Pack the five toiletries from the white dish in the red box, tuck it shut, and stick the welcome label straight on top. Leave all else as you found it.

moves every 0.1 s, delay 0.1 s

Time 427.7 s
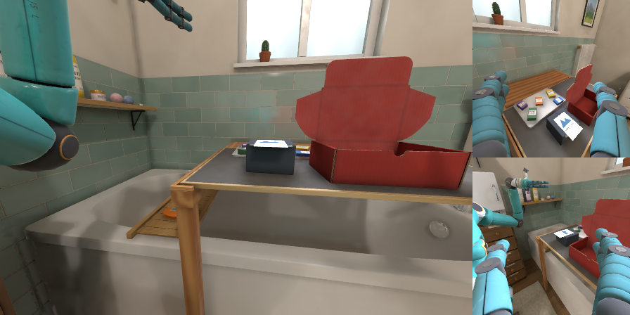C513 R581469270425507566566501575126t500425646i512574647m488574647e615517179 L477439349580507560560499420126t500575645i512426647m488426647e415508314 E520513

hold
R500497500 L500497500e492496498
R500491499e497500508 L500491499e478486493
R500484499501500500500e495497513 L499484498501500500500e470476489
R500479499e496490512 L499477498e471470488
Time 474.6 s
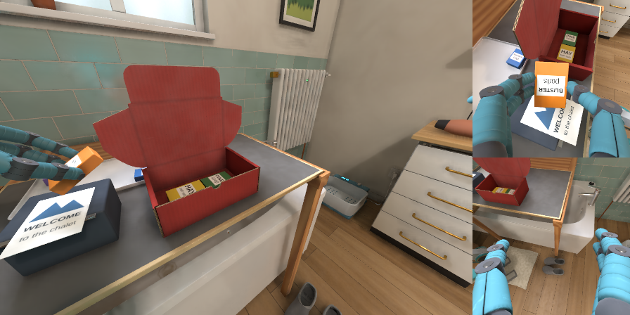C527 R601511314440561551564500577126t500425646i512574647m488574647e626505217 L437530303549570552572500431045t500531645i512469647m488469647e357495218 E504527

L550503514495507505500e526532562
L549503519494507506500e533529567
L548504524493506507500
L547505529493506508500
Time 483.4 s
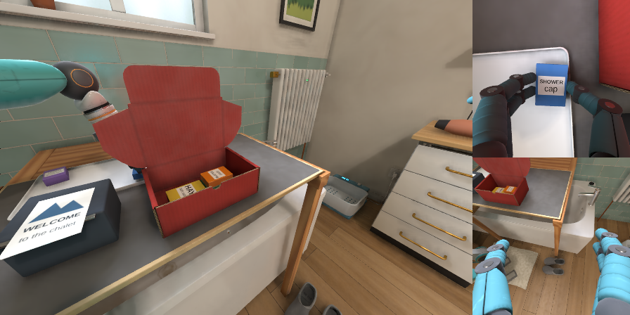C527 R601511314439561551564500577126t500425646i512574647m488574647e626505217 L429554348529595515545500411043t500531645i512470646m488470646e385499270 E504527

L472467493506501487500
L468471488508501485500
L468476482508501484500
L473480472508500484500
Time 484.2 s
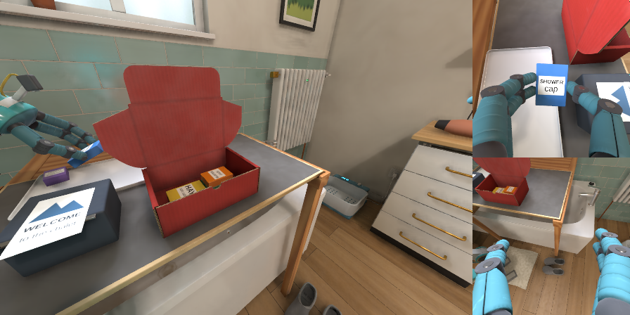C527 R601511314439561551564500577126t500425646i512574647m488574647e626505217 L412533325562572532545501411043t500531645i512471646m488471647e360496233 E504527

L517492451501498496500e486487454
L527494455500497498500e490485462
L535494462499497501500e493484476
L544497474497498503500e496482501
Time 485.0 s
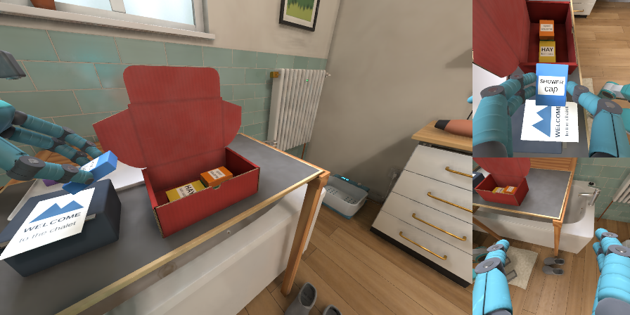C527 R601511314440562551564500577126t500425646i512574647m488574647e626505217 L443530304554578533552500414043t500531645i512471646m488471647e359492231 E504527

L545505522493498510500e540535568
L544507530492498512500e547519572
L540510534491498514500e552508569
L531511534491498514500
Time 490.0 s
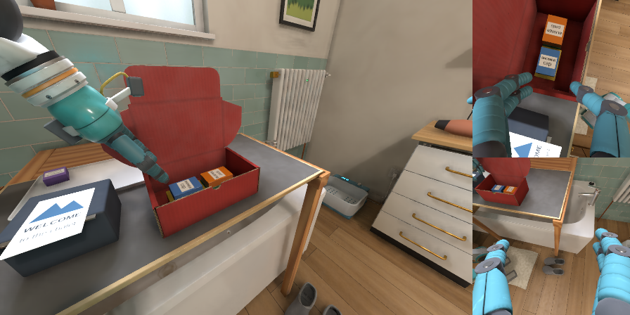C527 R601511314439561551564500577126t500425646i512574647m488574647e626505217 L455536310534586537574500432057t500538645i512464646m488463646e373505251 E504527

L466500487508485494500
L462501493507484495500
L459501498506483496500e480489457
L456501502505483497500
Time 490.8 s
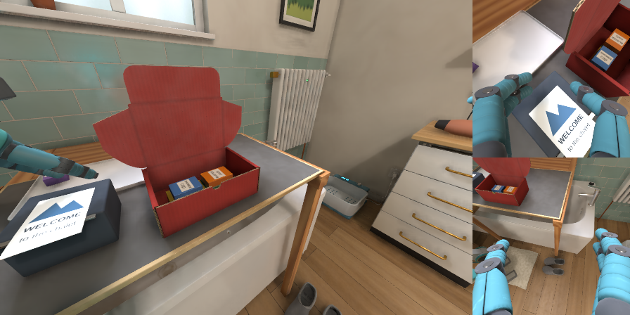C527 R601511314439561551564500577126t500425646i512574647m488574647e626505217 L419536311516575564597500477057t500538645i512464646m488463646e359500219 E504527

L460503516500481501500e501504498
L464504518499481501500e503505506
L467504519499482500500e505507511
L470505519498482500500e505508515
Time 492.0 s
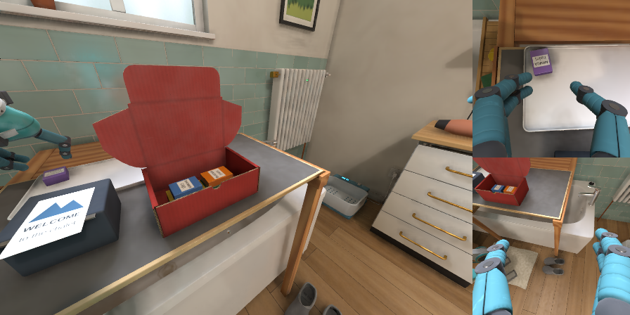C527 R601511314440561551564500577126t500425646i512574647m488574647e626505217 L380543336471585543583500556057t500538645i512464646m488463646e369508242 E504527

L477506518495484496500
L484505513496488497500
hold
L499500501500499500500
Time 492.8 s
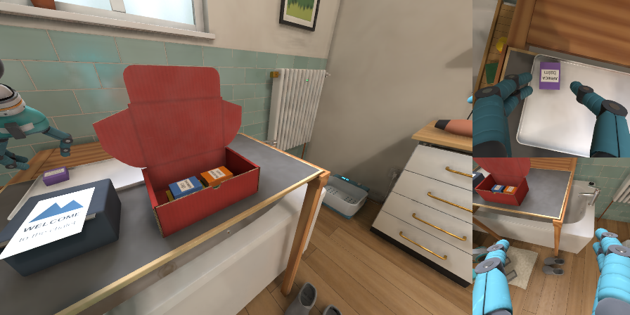C527 R601511314439561551564500577126t500425646i512574647m488574647e626505217 L372546342468589533572500569056t500537645i512464646m488464646e374508250 E504527

L494524505500498500500t500498500i500501500m500501500e505506501
L496529504t500500501
L497522503t500502500
L499519500
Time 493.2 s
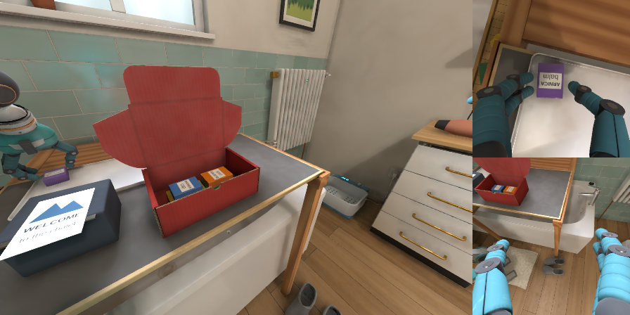C527 R601511314440561551564500577126t500425646i512574647m488574647e626505217 L370557343467589533571500570053t500535646i512465646m488465646e376511250 E504527

L499511500
hold
hold
Lt500499500i500501500
Lt500495500i500505500m500504500
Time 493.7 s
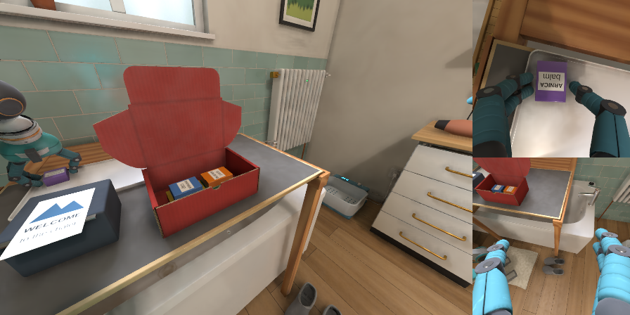C527 R601511314440561551564500577126t500425646i512574647m488574647e626505217 L370560343467589533571501570054t500536645i512465646m488465646e377512250 E504527

hold
Lt500495500i500505500
Lt500495500i500505500m500504500
Lt500495500i500505500
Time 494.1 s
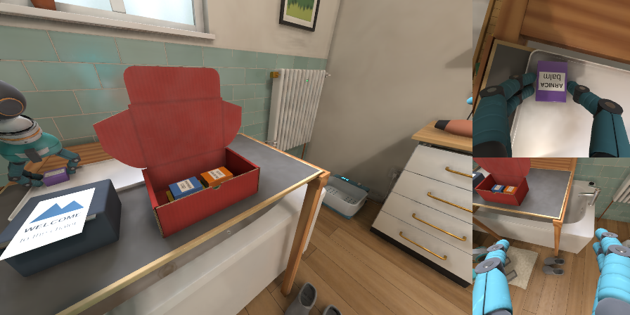C527 R601511314439561551564500577126t500425646i512574647m488574647e626505217 L370560343467589533571501570045t500531645i512470646m488466646e377512250 E504527

Lt500499500i500501500m500500501
Lt500497499i500503499m500503500
Lt500494499i500506499m500505500
Lt500492498i500507498m500507499
hold
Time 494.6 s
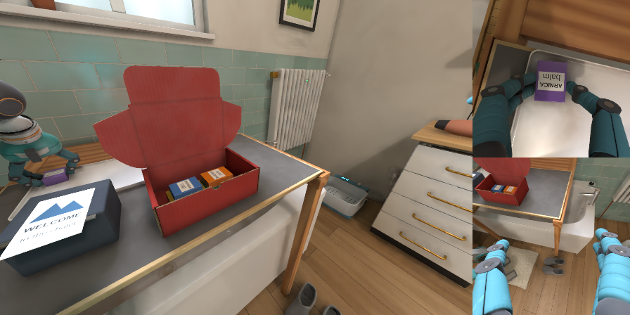C527 R601511314439561551564500577126t500425646i512574647m488574647e626505217 L370560343467589533571501570042t500529645i512471647m488467646e377512250 E504527

L502494500501501500500t500492498i500510498m500506499
L504482498501502501500
L507471494503506502500
L512468488504512503500m500504500
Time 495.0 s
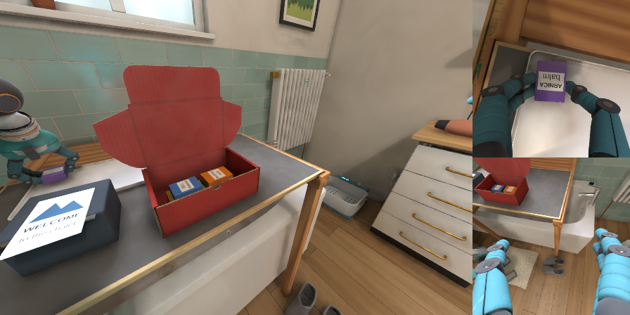C527 R601511314440561551564500577126t500425646i512574647m488574647e626505217 L371554343467588535573501568040t500528645i512471646m488470646e374510248 E504527

L515472485505515504500e481489476
L516478484506516504500e481489474
L516483484506516503500
L515486483506517503500
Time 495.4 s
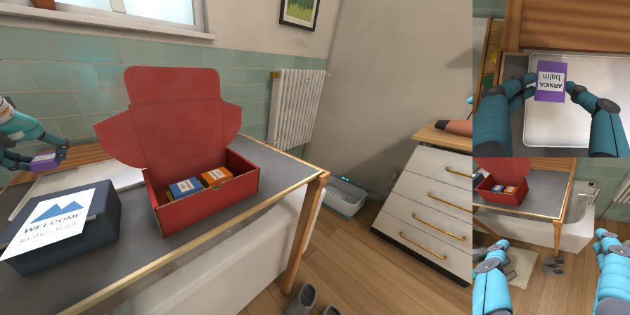C527 R601511314439561551564500577126t500425646i512574647m488574647e626505217 L378543336471582549586500550040t500528645i512471646m488470646e367506237 E504527

L514487482506517503500
L514490481505517502500
L514492481505517501500
L514493480505517501500
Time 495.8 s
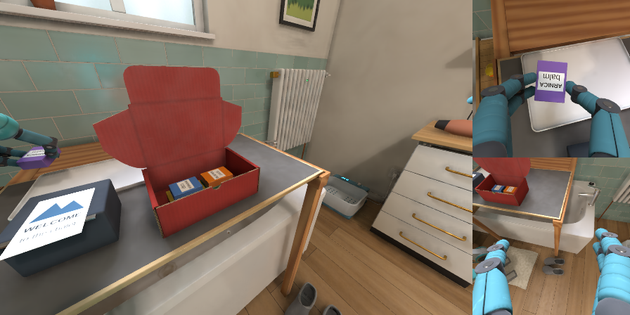C527 R601511314439561551564500577126t500425646i512574647m488574647e626505217 L385538329483577562596500526040t500528645i512471646m488470646e361502224 E504527

L514493479505517501500e490486469
L514494479504517500500e491484470
L515495479504517500500e494487471
L516495479504517500500e495486472
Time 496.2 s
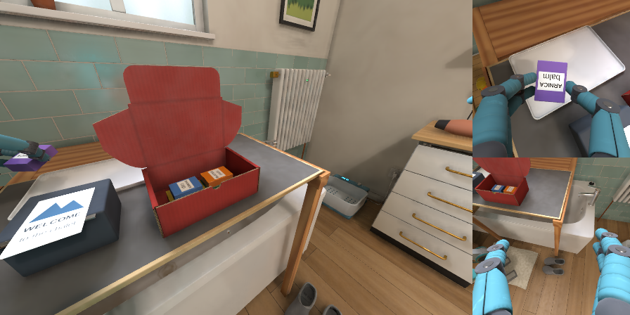C527 R601511314439561551564500577126t500425646i512574647m488574647e626505217 L391535319499572569600500501040t500528645i512471646m488470646e357496211 E504527

L518497479502517499500
L521497480502517499500
L525498481501518500500
L530498482501518500500
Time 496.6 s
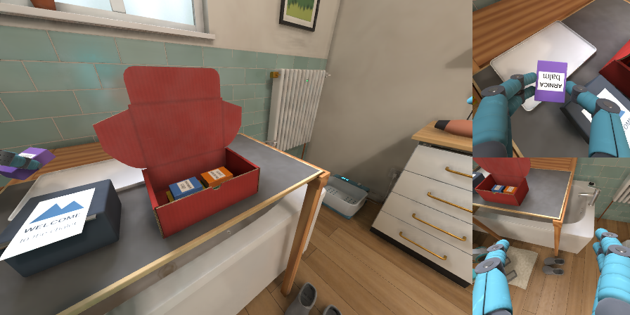C527 R601511314440561551564500577126t500425646i512574647m488574647e626505217 L400534310518569570597500475040t500528645i512471646m488470646e355490202 E504527

L537499484500518500500
L543499487499517500500e496486514
L547499492498516500500e497490526
L550499496497515501500e500499536
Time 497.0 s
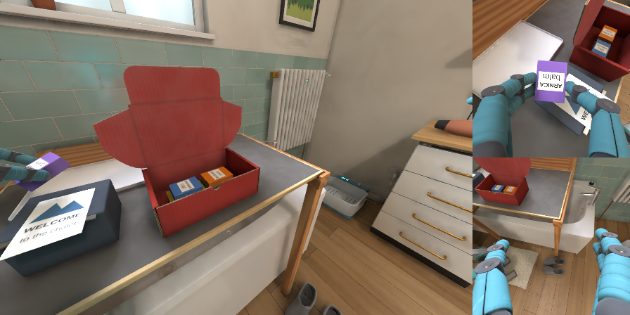C527 R601511314440561551564500577126t500425646i512574647m488574647e626505217 L418533303535570562587500450040t500528645i512471646m488470646e354485208 E504527

L551499500496513502500e504509544
L551500504496512503500
L550501509496511503500
L550501514496510503500
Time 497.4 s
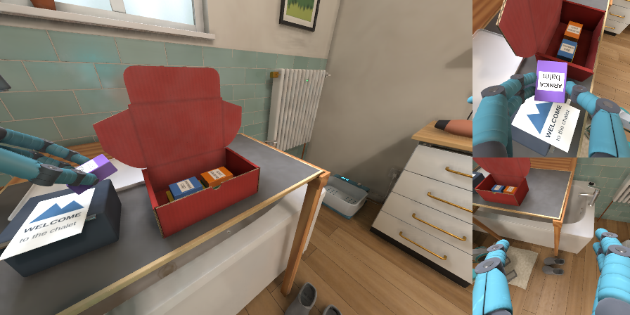C527 R601511314440562551564500577126t500425646i512574647m488574647e626505217 L440533304544574551575501434040t500528645i512471646m488470646e358492229 E504527

L549501519496509503500
L547502523496508504500
L545503527495508505500
L542503531495508505500
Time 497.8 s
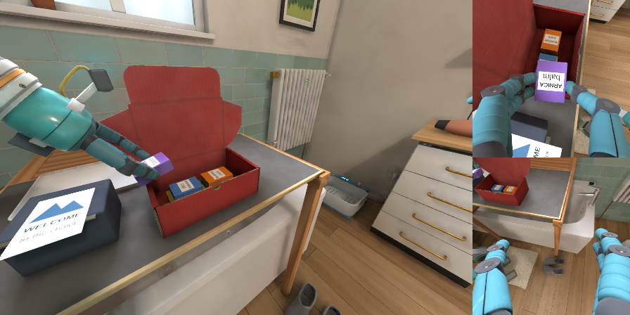C527 R601511314440561551564500577126t500425646i512574647m488574647e626505217 L461534312545580540566500425040t500528645i512471646m488470646e374503255 E504527

L539504535496507505500
L535505538496506506500
L529505536496505506500
L522505532497504505500
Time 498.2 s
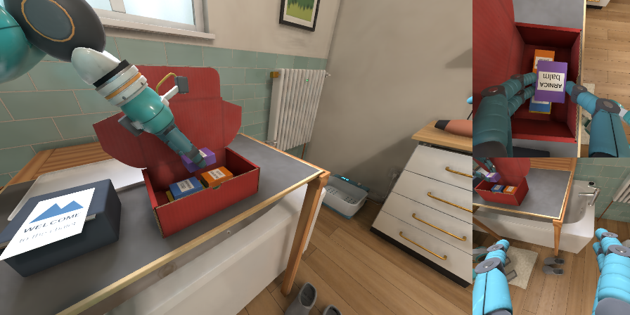C527 R601511314440561551564500577126t500425646i512574647m488574647e626505217 L478537327541586529558500418040t500528645i512471646m488470646e394504274 E504527

L513504522498502503500
L505501509
hold
hold
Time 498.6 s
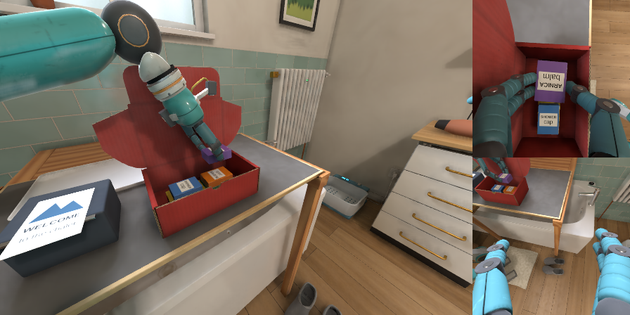C527 R601511314440561551564500577126t500425646i512574647m488574647e626505217 L483538335538589525556500417040t500528645i512471646m488470646e400503278 E504527

L499503500
L499514501
L498526500
L498528499
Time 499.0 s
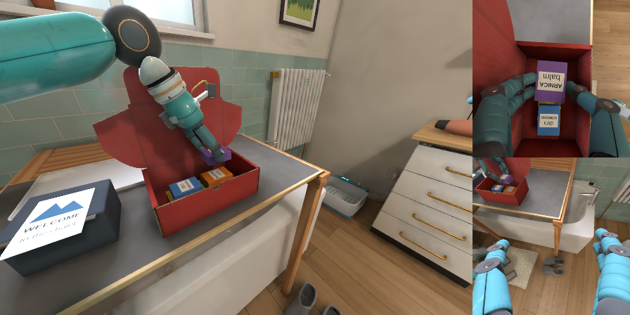C527 R601511314440561551564500577126t500425646i512574647m488574647e626505217 L482542335538589526556500417040t500528645i512471646m488470646e400505276 E504527

L499523500
L500513500
hold
hold
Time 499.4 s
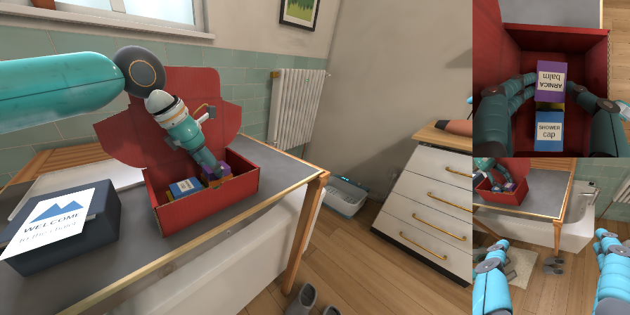C527 R601511314440561551564500577126t500425646i512574647m488574647e626505217 L482550335538589526556500417040t500528645i512471646m488470646e400508275 E504527

hold
Lt500496499i500504499m500502499
Lt500501500i500501500m500501500
L500500500t500502500i500498500m500498500
Lt500503500i500497500m500497500
Lt500503500i500496500m500496500
Lt500505500i500496500m500495500
Lm500498500
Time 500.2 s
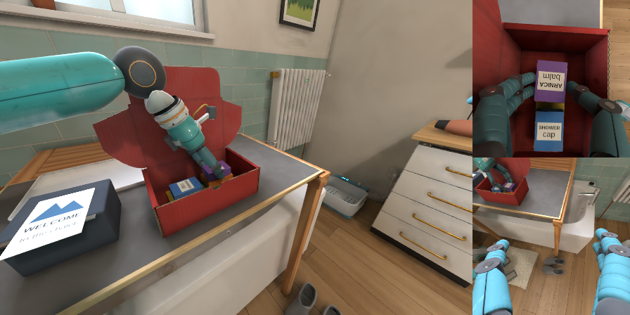C527 R601511314440561551564500577126t500425646i512574647m488574647e626505217 L482550335538589526556500417047t500532645i512468647m488467646e400508275 E504527

hold
hold
Lt500501500
L500493499
L501480496501500498500
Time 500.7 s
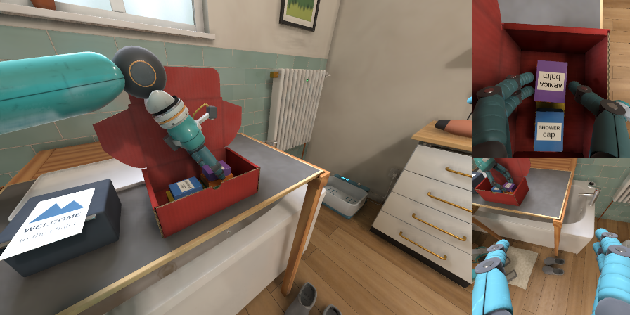C527 R601511314440561551564500577126t500425646i512574647m488574647e626505217 L482550334538589526556500417053t500535645i512466646m488465646e400508275 E504527

L500468490503498496500
L497461483506496492500
L493463479507495490500e473495484
L489468478507495490500
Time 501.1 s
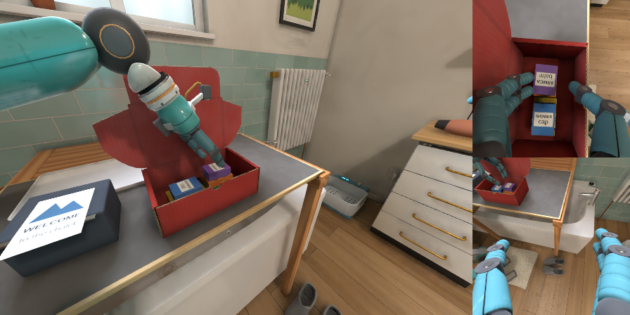C527 R601511314439561551564500577126t500425646i512574647m488574647e626505217 L481535329545583533559501419053t500536645i512466646m488465646e392506271 E504527

L491478484505496493500
L496491493502498497500
hold
hold
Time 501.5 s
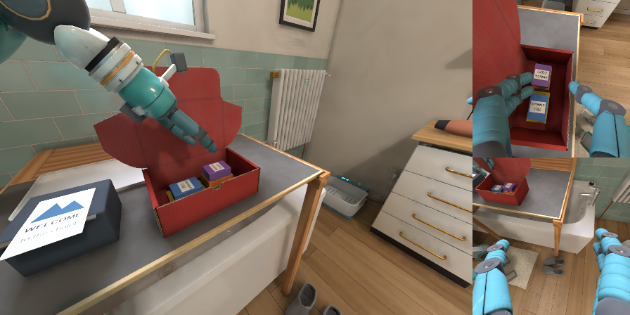C527 R601511314439561551564500577126t500425646i512574647m488574647e626505217 L479528324550577540563500422053t500536645i512466646m488465646e386505267 E504527

L500500500
B500499503
B499495510
B498490521
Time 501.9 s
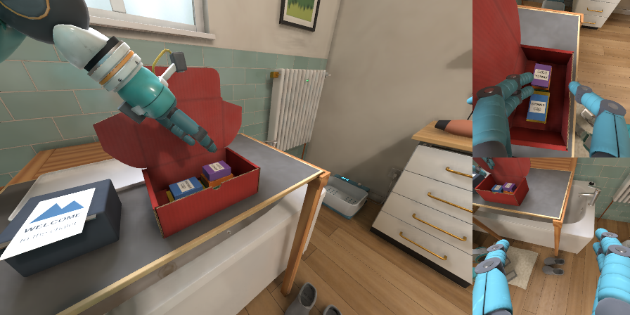C527 R601511314440561551564500577126t500425646i512574647m488574647e627505217 L479528324550577540563500422053t500536645i512466646m488465646e387505266 E504527

B497484533
B497479544
B497475553
B496471561
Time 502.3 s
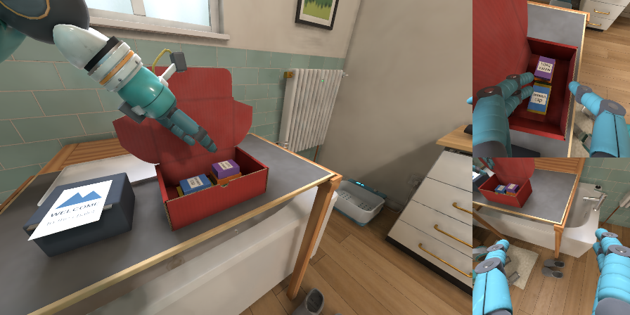C527 R601511314440561551564500577126t500425646i512574647m488574647e627505220 L479528324550577540563500422053t500536645i512466646m488465646e387505264 E504527

B496468567
B496466572
B496465575
B496464577
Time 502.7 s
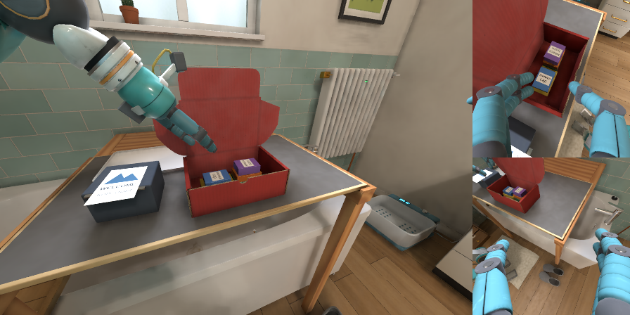C527 R601511314440561551564500577126t500425646i512574647m488574647e628505220 L479528324550577540563500422053t500536645i512466646m488465646e386505263 E504527

B496463577
B496464574
B496467570
B496470565
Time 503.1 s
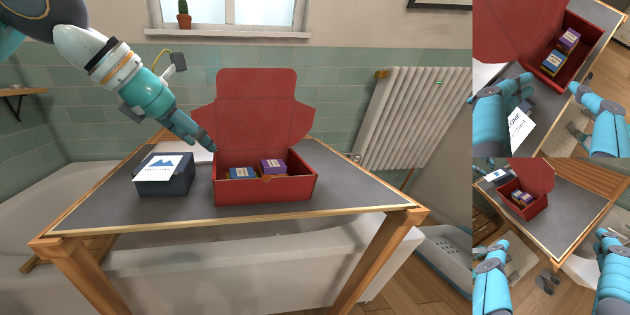C527 R601511314439561551564500577126t500425646i512574647m488574647e627505220 L479528324550577540563500422053t500536645i512466646m488465646e386505264 E504527

B496473558
B497476550
B497481541
B498486531
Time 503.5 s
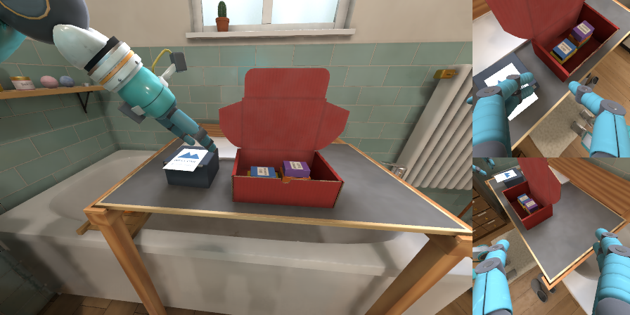C527 R601511314439561551564500577126t500425646i512574647m488574647e627505219 L479528324550577540563500422053t500536645i512466646m488465646e386505265 E504527

B498491520
hold
hold
hold
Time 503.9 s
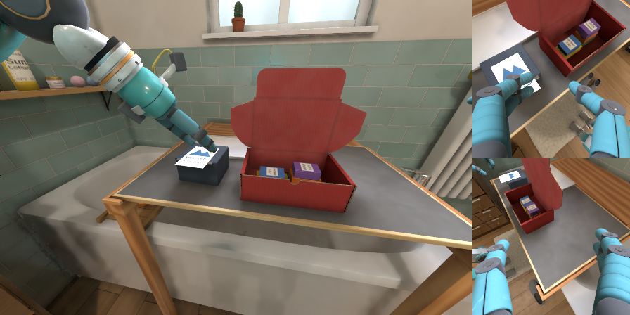C527 R601511314439561551564500577126t500425646i512574647m488574647e626505217 L479528324550577540563500422053t500536645i512466646m488465646e386505267 E504527

hold
hold
hold
R498499503500499500500t500507500i500493500m500493500 L503492509502507497500t500493500i500507500m500507500
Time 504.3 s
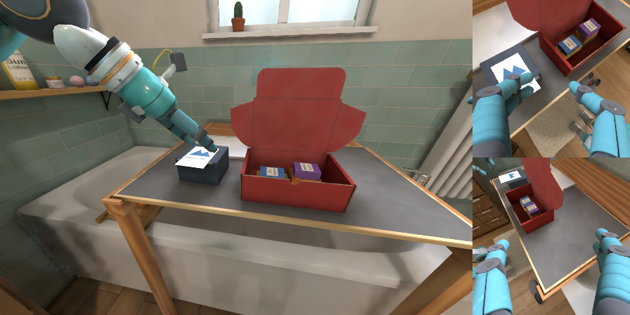C527 R601511314440561551564500577126t500425646i512574647m488574647e626505217 L479528324550577540563500422053t500536645i512466646m488465646e386505267 E504527

R495498506500497500500t500512500i500488500m500488500 L506484519504513494500t500499500i500501500m500501500
R494497508500496501500t500511500i500489500m500489500 L508481523505516493500t500495500i500504500m500503500
R494497508501497501500t500509499i500490499m500490499 L509482523504516493500t500495500i500505500m500504500
R494496509501497501500t500507500i500489500m500489500 L509481524504516493500t500495500i500505500
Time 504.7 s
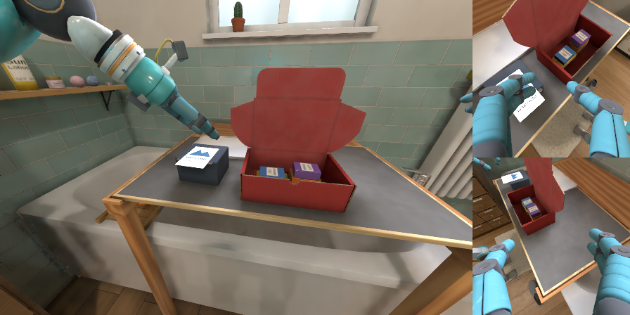C527 R599510317437561548561501579109t500436646i512562647m488562647e626504221 L482521331563571533547500411046t500532645i512469647m488468646e388503270 E504527

R493496510500496501500t500506500i500489500m500489500 L509480525504516493500t500495500i500505500m500504500
R492496511501495501500t500506500i500488500m500488500 L510481525503517493500t500496500i500504500m500504500
R491497511501495501500t500506500i500489500m500489500 L510482526504517494500t500500501i500501500m500501500
R491496512501495501500t500507500i500489500m500489500 L510482526506516494500t500497500i500503500m500502500
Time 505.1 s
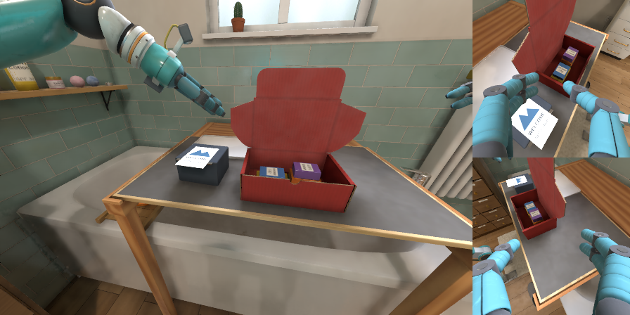C527 R596509321433559545556500583088t500444646i512549647m488549647e624503228 L486512342576562518523500403035t500526645i512475647m488473646e397500278 E504527

R491495512500495501500t500508500i500488500m500488500 L510482526506516495500t500499500i500501500m500502500
R491495511500495501500t500509500i500488500m500488500 L511483527506516495500t500497499i500502500m500501500
R492496511501495501500t500509500i500488500m500488500 L511483527506515495500t500500499i500500501m500502500
R493497510501495501500t500509500i500488500m500488500 L510486523505513495500t500501500i500499500
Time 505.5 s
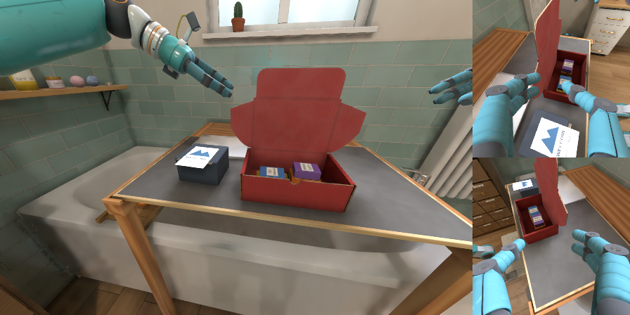C527 R591506326429558540549500587065t500453646i512536647m488536647e621501236 L492504353584554503499508400032t500524645i512476646m488475646e413492288 E504527

R493497509501496501500t500509500i500494500m500494500 L508488520504511496500t500501500i500499500
R493497509500497500500t500511500i500494500m500494500 L506491517503509497500
R493496510501496500500t500512500i500496500m500496500 L503494509502505499500
R492496511502495501500t500512500
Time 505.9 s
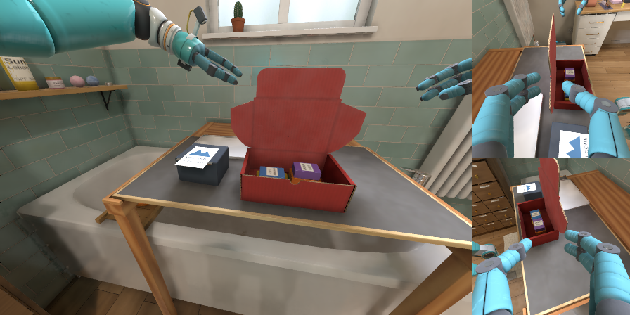C527 R588505330426557535543500590045t500465646i512527647m488527647e619500242 L495499360587549492483514402032t500525645i512476647m488476646e427481293 E504527

R491496510502495501500t500506499i500494499m500494499
R491496510502496500500t500501500i500499500m500499500
R492497510502496500500t500502500
R492497510503495500500
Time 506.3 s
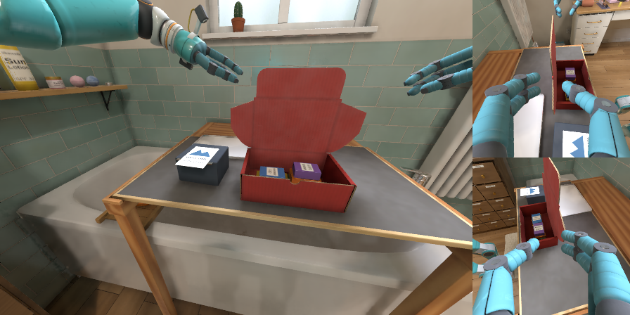C527 R584503335423556532536497593033t500472646i512523647m488523647e616498248 L495499361586550492483514402032t500525645i512476647m488476646e427481293 E504527

R492496510503495501500
R491496510503496501500
R491497509503496501500
R492497509503496500500
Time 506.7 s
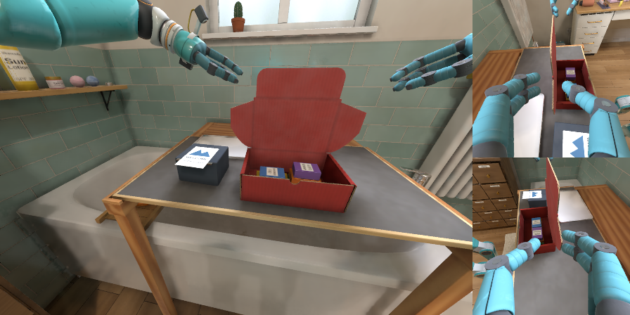C527 R580502339421554528530493595032t500474646i512524647m488524647e612496254 L495499361586550492483514402032t500525645i512476647m488476646e427481293 E504527

R492497510503496500500
R492497510502495501500
R492497509502495501500
R492497508503496501500
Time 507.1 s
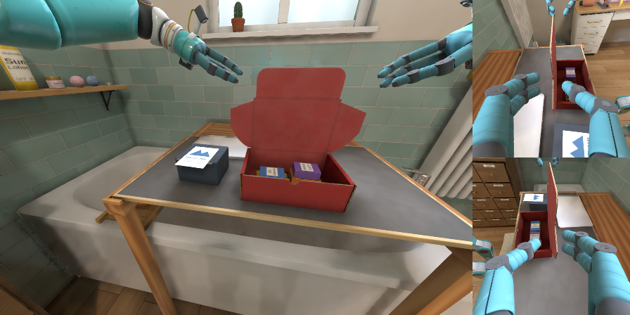C527 R576500343418552524523490597032t500475646i512524647m488524647e608493260 L495499361586550492483514402032t500525645i512476647m488476646e427481293 E504527

R492497508503497501500
R494497507502497501500
R495498506501497501500
R495499505501498501500
